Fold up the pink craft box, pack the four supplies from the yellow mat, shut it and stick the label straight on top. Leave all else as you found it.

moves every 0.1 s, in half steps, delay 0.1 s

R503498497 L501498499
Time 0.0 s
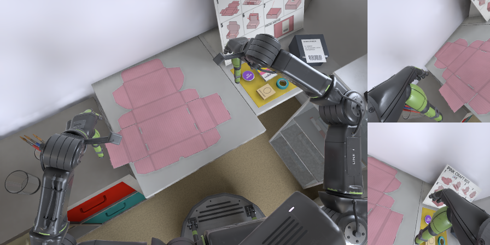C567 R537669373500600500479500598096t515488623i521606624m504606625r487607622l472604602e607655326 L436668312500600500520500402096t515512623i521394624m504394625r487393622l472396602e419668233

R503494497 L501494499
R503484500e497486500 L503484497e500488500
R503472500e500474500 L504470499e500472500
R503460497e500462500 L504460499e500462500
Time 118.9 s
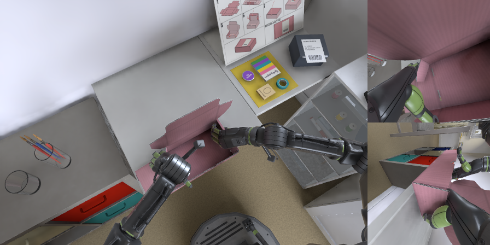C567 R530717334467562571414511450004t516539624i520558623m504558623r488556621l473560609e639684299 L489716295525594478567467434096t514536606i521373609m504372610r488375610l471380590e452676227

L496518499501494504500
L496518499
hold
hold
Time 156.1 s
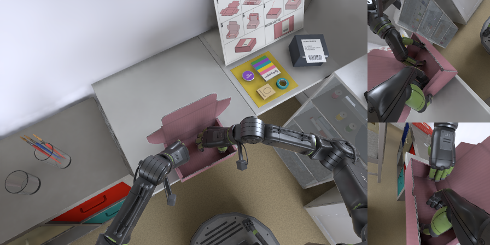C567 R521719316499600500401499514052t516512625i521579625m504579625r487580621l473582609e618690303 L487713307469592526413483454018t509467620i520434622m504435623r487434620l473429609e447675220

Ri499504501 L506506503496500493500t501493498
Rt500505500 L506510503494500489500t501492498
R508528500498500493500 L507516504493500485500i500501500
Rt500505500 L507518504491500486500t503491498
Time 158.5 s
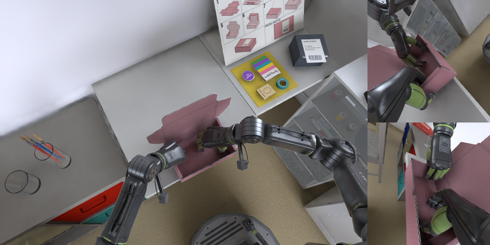C567 R521719316499600500401499514046t515517624i521579625m504578625r487580621l473582609e618689303 L487717306485597522411497455003t516465622i521447625m504447625r487447622l472448609e447678218

Rt499494500 L496500499511498505500t504468485i498521490m504511495r501505498l502503499
L497502494533498515500t503472488i499519492m504510496e484508456
Rm499503501 L500504492546500519500t503475490i499517493m503509496
Rt499495500m499503501 L501506490550502520500t502477491i498516493m501509495
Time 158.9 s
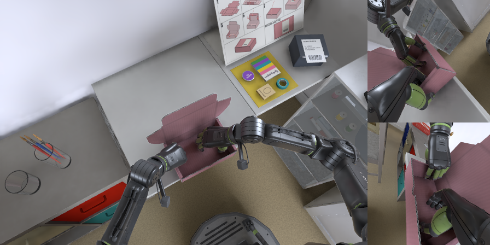C567 R521719316499600500401499514048t515515624i521579626m504579625r487580621l473582609e618690303 L487716306479591536411497454004t515466623i521447626m504447626r487447622l471448610e445680211

R508512500t499495501 L503506491550500520500t502479492l502503499
R508486500t499495501 L501504496546500519500t504479492i503514494m500508495r501504498
R504454501t500500501 L501502496533500515500t505479493m500507496
R500422500t501499500i500503500m501502500r500504500l500502500 L501500496516500507500t505480493i502512495r500503499
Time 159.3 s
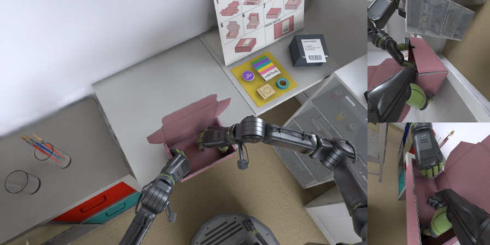C567 R522718316501600500401501514056t514511625i521582626m503582626r487580621l473582609e618689303 L487717306468573561411499454004t513467623i518449625m504448626r488448622l471449610e445685201

R510414501501504499500t501487499i500514499m501514499r500516500l500515497 Lm500506497r500502499l501502499
R524422507500508500500t501477498i500519499m501524499r500524500l499522493 Li499511495m500505497
R548440519500516500500t500479498i500516499 Ll500501500
R574456530501526501500
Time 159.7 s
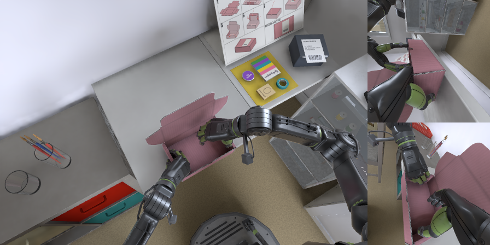C567 R524702318502600500402502517079t515500625i521595626m504594626r487594622l472595607e617682308 L486717306466568565411500454004t515468623i521449625m504449625r488449621l472450609e446687199

R591468538500532503500i500505499r500505500 L502502510
R597474541500534503500 L501502528
R590478539501530501500 L499502547
R574480533500526500500 L498502557503498500500
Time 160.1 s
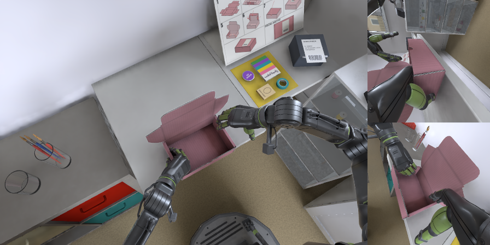C567 R543694326500600500408500539096t515487623i521605624m504606625r487606622l472604602e633677306 L487717309466568565411500454004t515468623i522449625m504449625r488449621l472450610e446687201

R547486520500518500500 L497502561
L494502561501498501500
L494502561
L495502559501498501500
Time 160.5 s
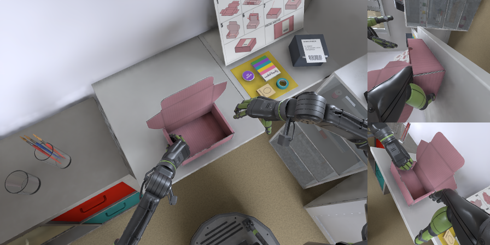C567 R554691331499600500414499551096t515487623i521606624m504606625r487607622l472604602e643673303 L486717322465568565412500453004t515468623i522449625m504449625r488449621l472450610e450686213

L495500559
L497500561503498500500t503480493r500501500l501502499
L497502561503498500500
L497500561
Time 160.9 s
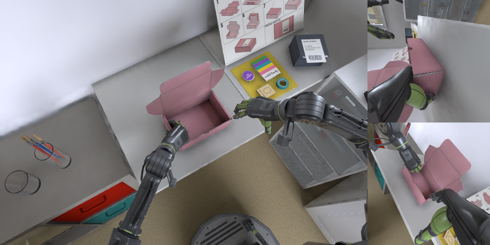C567 R554691331500600500414500551096t515487623i521606624m504606625r487607622l472604602e642673303 L485717335464568564412500452004t515468623i522449625m504449625r488449621l472450610e455684224

L495502548501498501500
L496506533
L497512514
L499516501
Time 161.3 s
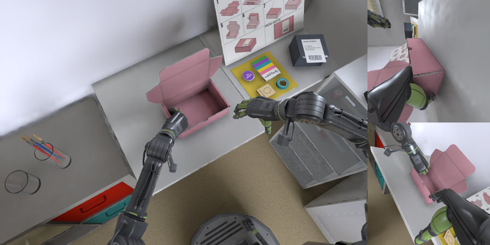C567 R554691331500600500414500551096t515487623i521606624m504606625r487607622l472604602e642673303 L485717347464568564413500451004t515468623i522449625m504449625r488449622l472450610e460681233

L497518497
L497520497t503481493i498509496m501504498r500502499
R499500501 L497522497t502490497i499504498m500502499r500501500l500501500
Lt501500500i500499500m500499500r500499500l500499500
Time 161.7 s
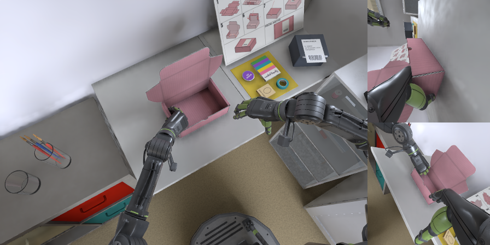C567 R554691331500600500414500551096t515487623i521606624m504606625r487607622l472604602e642673303 L485717347464567565413500451004t514468623i521450625m504449625r487449622l472450610e461681234

L497520497t501502500i501497500m500497500r500497500l500498500
Lt501504500i501495500m500495500r500495500l500496500
Lt501510500i501484501m500486500r500487500l500484500
Lt501523500i500469500m500475500r500476500l501471500
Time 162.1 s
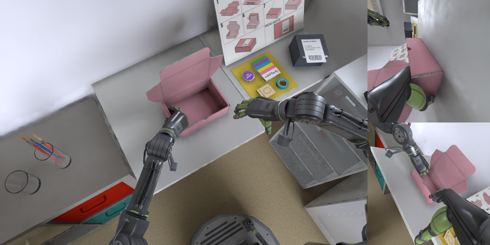C567 R554691331500600500414500551096t515487623i521606624m504606625r487607622l472604602e642673303 L485718347464568564413500451009t514471623i522448624m504446625r487446622l471448610e461681234

Lt500516501i501466500
Lt500506500i499469498
Lt500498500i499480497m500495500r500493500l501494499
Lt500497500i498489498r500497500
